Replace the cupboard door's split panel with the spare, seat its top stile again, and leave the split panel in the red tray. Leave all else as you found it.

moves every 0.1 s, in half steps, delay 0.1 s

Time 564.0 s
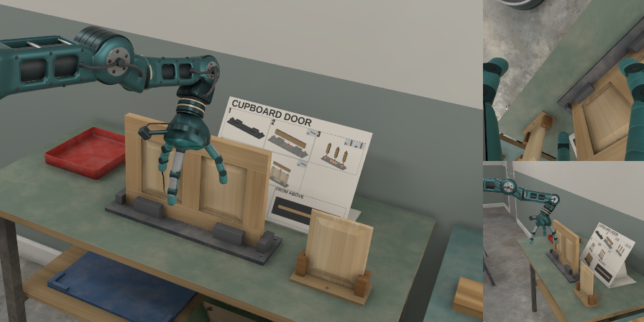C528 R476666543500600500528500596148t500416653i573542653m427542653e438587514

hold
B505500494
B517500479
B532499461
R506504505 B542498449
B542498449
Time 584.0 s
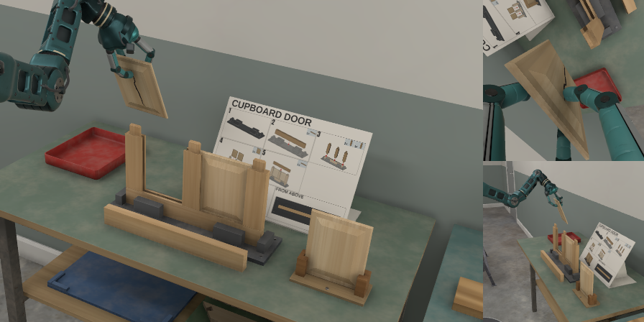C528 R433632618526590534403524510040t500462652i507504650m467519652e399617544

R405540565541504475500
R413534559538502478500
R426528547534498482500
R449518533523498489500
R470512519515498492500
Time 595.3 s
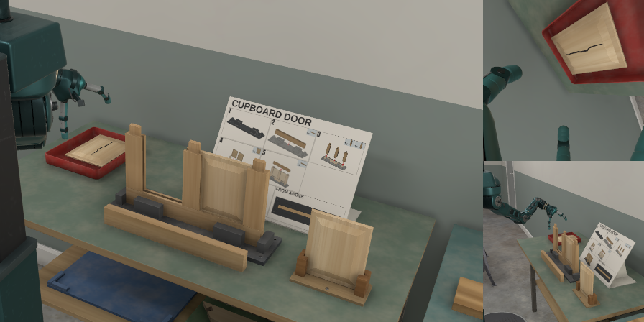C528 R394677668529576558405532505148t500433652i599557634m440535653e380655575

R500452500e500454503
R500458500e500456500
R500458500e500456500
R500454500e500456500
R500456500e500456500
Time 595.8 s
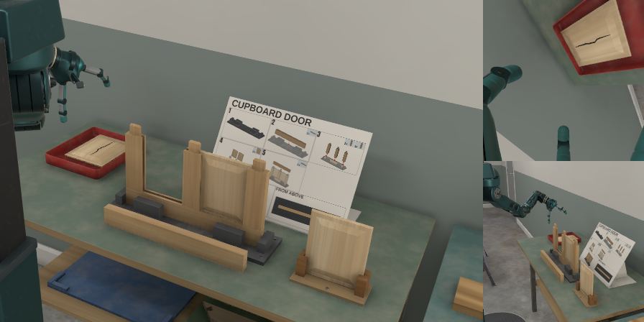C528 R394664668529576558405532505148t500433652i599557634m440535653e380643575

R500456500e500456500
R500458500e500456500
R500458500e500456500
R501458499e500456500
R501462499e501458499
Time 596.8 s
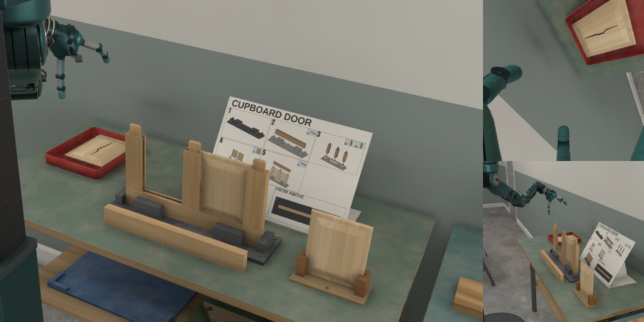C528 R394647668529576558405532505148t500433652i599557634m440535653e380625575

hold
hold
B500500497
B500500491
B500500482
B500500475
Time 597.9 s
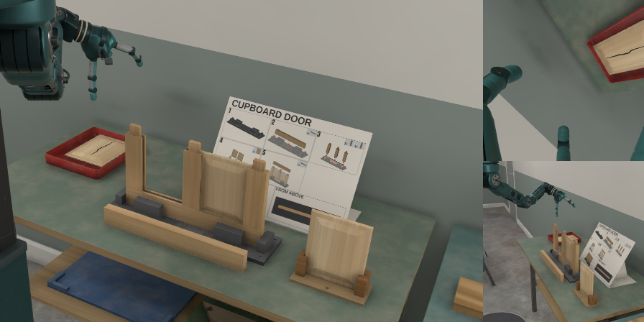C528 R421647666537576553407532519148t500433652i599557634m440535653e392625576

B499500436
B499500431
R501498499 B500500427
B500500423
B500500420
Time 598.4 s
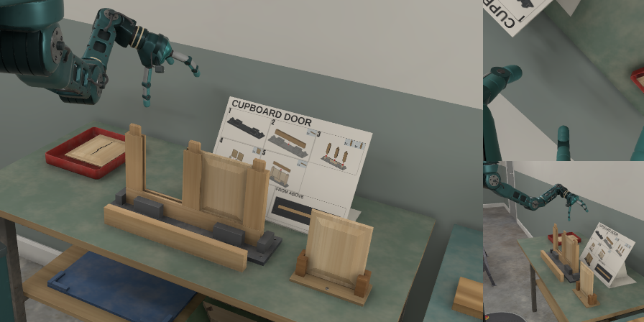C528 R465646655549576542415532541148t500433652i599557634m440535653e413625575

R501500499 B499500417
B499500415
B499500413
B500500412
B500500412
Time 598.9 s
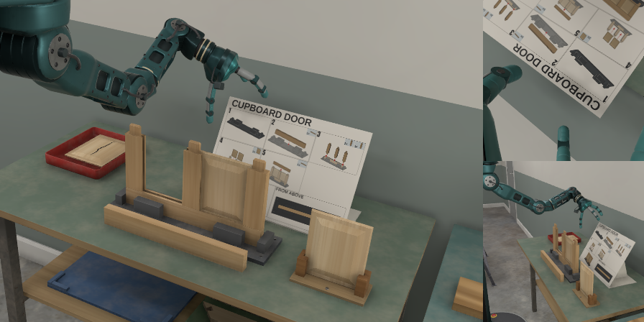C528 R512646626559576525431532565148t500433652i599557634m440535653e439625565

B500500412
B499500414
B499500416
B499500418
B500500421
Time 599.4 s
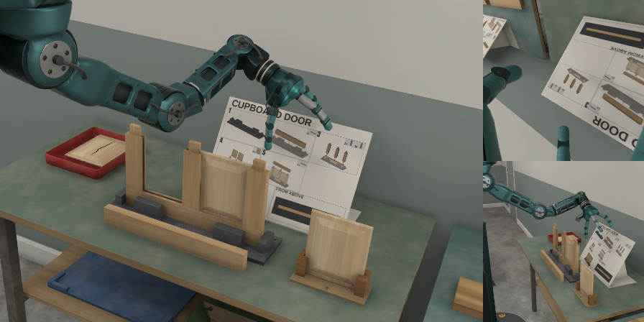C528 R550646583564576506454532583148t500433652i599557634m440535653e461625548

B500500425
B500500430
B499500435
R499500501 B499499440
B500499445
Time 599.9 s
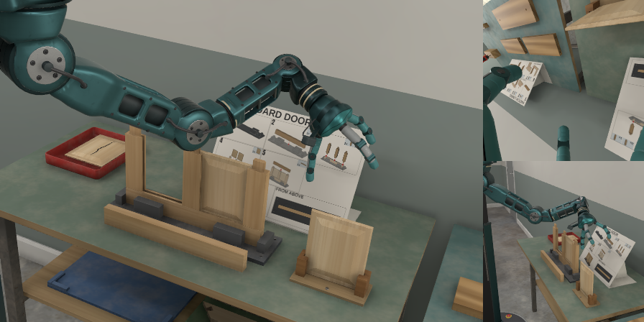C528 R570647540564576489477532592148t500433652i599557634m440535653e475625529

R499498501 B500499452
B500499459
R500500503 B499499465
B500499472
B500499480
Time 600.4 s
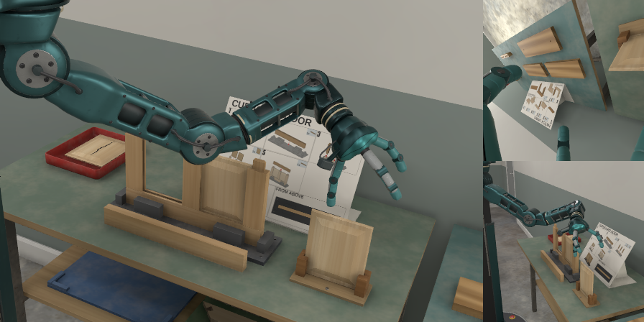C528 R576647513561576479492532594148t500433652i599557634m440535653e481625515

B500499488
R500500503
hold
hold
hold
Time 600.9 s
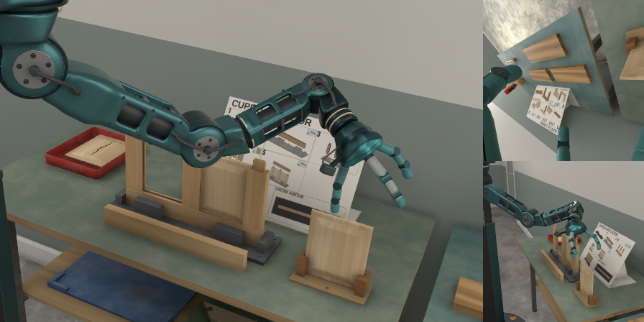C528 R577646507560576477495532595148t500433652i599557634m440535653e482625511

hold
hold
R499502501500496506500t500496500i469482518 B500500500
R496504504499492510500i465480518
R496506507499488516500i468482514
R495510509500486521500t500498500i482489504
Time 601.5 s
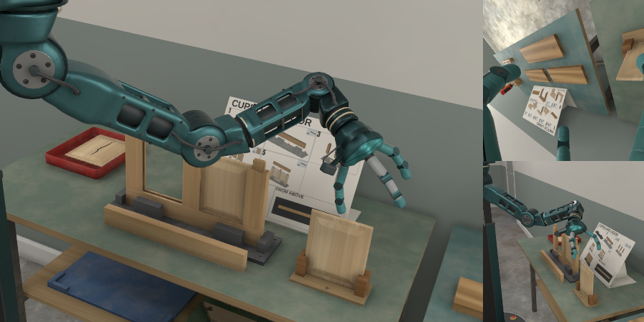C528 R576647508558578479491532594136t500430652i578545648m440535653e483625511

R494512510500480527500i493496501
R491514510500474530500i495497500m499500499
R488516513499468534500t500501500i498499500
R486518519499462537500t500500501m501500500
R483520522499456537500t500505501i493496501m508496501
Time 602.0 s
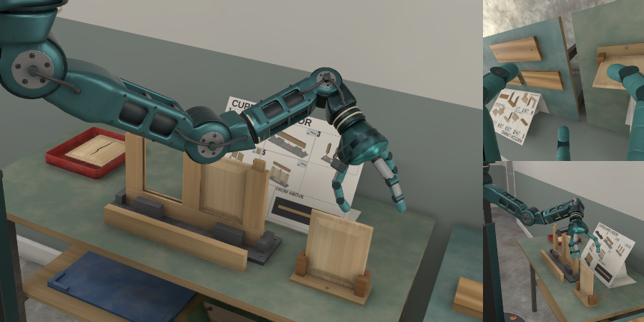C528 R574651511541591488465527590123t500429652i560534652m440535652e485622510

R483520522499450534500t500502500i499500500m501499500
R483520522499446531500t500504500i496498501m504498501
R484520524497444527500t500500499i503502500m497502500
R485520526497442521500
R485520526498440517500t500499500
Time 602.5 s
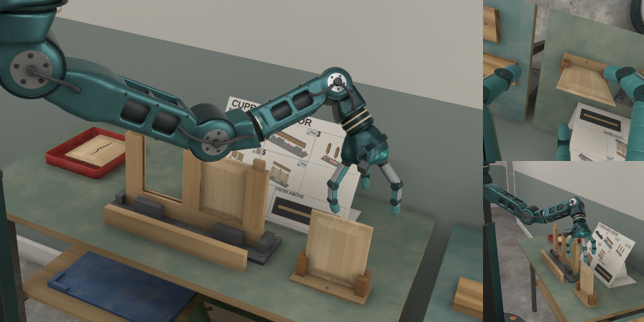C528 R569656518514599499423512563115t500433653i557533653m443533653e487620508

R486522525498440514500
R487524523498442511500
R489526522499446507500
R488528519499452504500
R490532515500464503500
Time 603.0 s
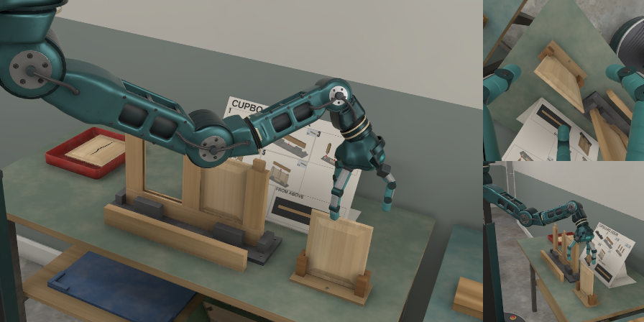C528 R565662524502600500401502515120t500432653i559534653m441534653e486623506

R494536510500476503500
R498530506
R499522501
R500512500
hold
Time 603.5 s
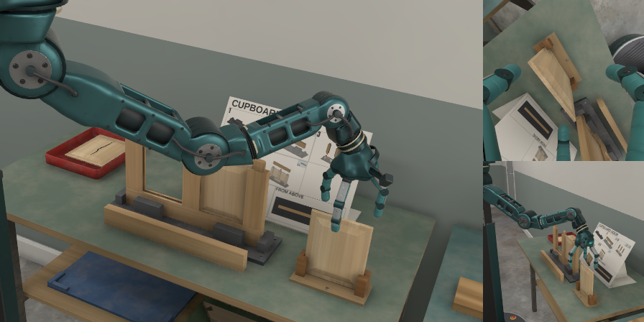C528 R563670527500600500400500496120t500432653i559534653m441534653e484626505

hold
hold
R497508513500498500500t500507500i496498500m504498500
R494520524500496500500t500513500i491495500m508495500
R494532524i490494500m509495500
R497538516499498499500t500499500i499500500m500500499
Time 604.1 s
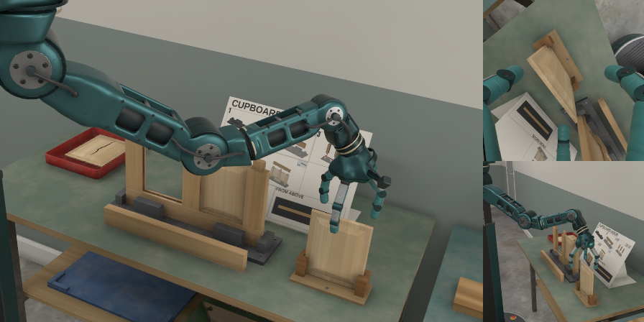C528 R563673529500600500400500495111t500438653i556532653m444532653e484626507

R499546507t500503500i491495500m509495500
R500552503t500494500i498499500m501499500
R500548500t500501500i497498500m504498500
R500540500t500503500
R500530500t500510500i488493499m512493499
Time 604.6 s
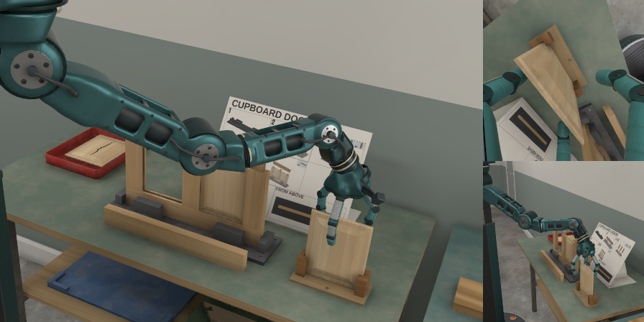C528 R562684531500600499400500494098t500440653i548528653m451528653e483627507

R500520500t500520498i475485495m525486495
R500510500t500499500i501500500m500500499
Rt500495500i510506501m491505501
Ri516509502m484509502
Rm492505501
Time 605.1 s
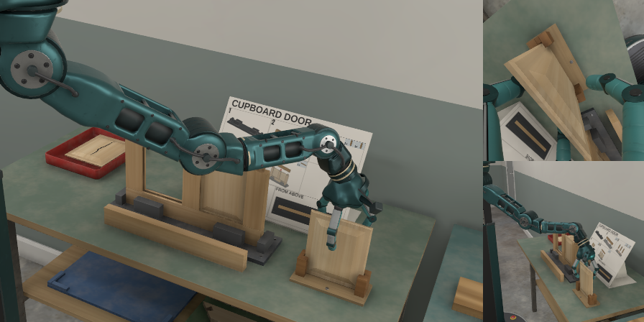C528 R562689532501600499400501494081t500448653i540523653m459524652e483627508

Rt500512500i490494500m509495500
Rt500512500i489494502
Ri488493501
Ri488493501
Rt500502500i487492499
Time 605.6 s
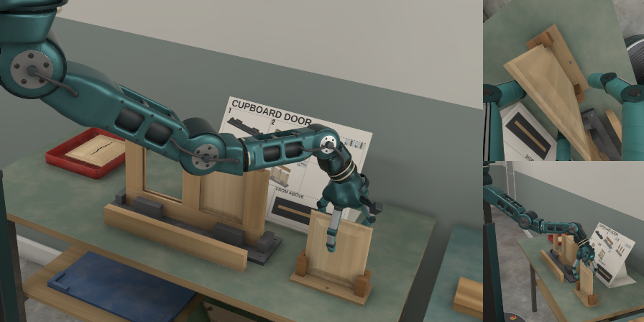C528 R562689531501600499400501494071t500456653i537522654m461522653e483627507

Rt500503500i487492499
Rt500504499i487492498
Ri487493498
Ri487493497
Rt500501499i487493496
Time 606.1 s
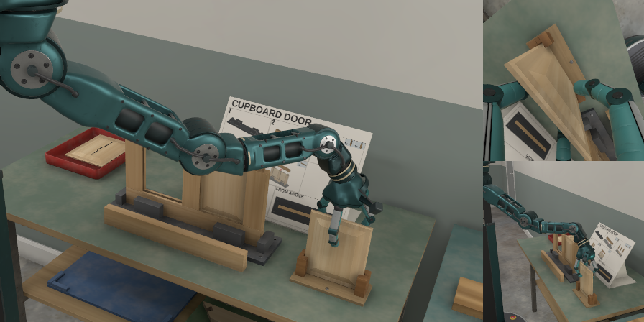C528 R563689532501600499400501494054t500459652i519511653m463522653e483627507

Rt500499500i487493495
Rt500498500i488493495
Rt500497501i488493494
Rt500497501i487493493
R500492500m502499499e500492500
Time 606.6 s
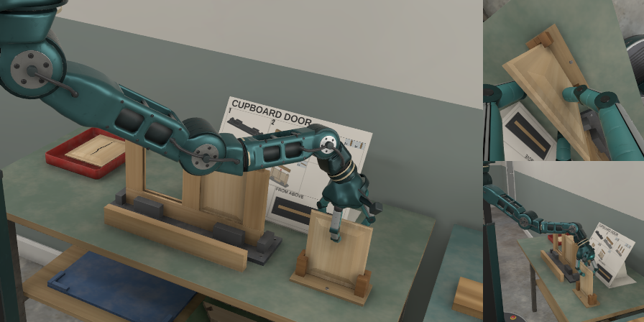C528 R562689531501600499400501494046t500456652i506503649m462522653e483627507

R500480500t500501501m503498499e500480500
R500464500t500504500m504498499e500464500
R500450500t500506499m505497499e500456500
R500440500e500456500
R500444500e500458500
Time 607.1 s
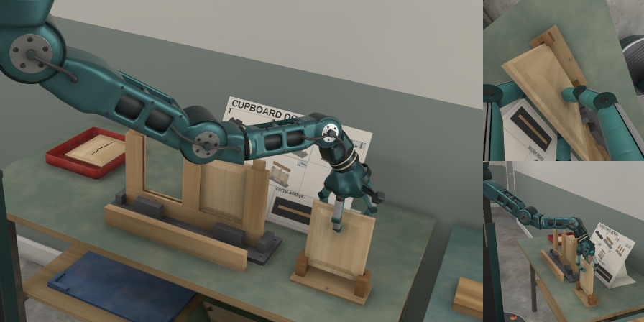C528 R562681531501600499400501494046t500456653i505503650m462522652e483621507

R500454500e500458500
R499458499e500458500
R500458500e500458500
R499458499e500458500
R499454499e500456500
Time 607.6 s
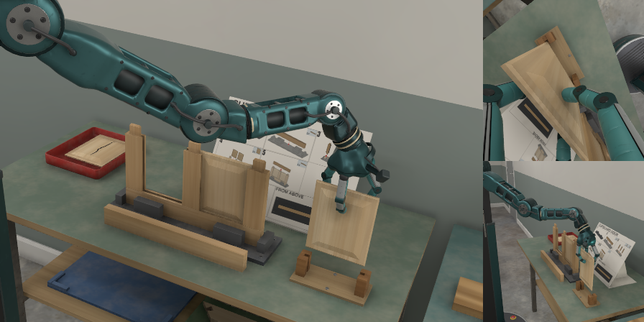C528 R563669531501600499400501494046t500456653i505503650m462522652e483610507

R500454500e500454500
R500456500e500456500
R500456500e500458500
R500460500e500458500
R500470500e500458500
